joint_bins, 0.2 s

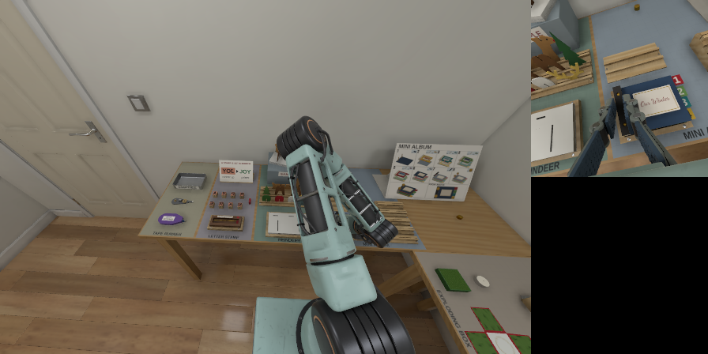R joints -17 67 -55 139 136 75 44, 443 -178 96, 64 -1 -77, -2 -100 0, 15. Torso joints 442. Base. Camera 1 139 780, 71 3 -71, 5 -100 0

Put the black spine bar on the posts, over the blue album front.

129 130 130 127 130 129 127 17 128 128 128 128
